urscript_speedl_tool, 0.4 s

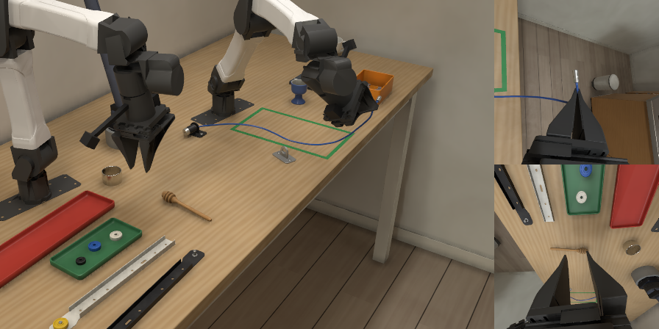R -198 612 1034, 13 98 12, -90 7 44, 34. L 295 574 1251, 71 68 18, 60 -45 -66, 2. Camera 756, 1 51 86, 100 -2 0

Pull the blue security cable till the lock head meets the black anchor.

speedl(in_tool([0.132, 0.025, -0.039, -0.03, 0.01, -0.04]), a=5) # right
rq_move(139) # right
speedl(in_tool([-0.148, -0.019, -0.136, -0.19, -0.02, 0.43]), a=5) # left
rq_move(255) # left
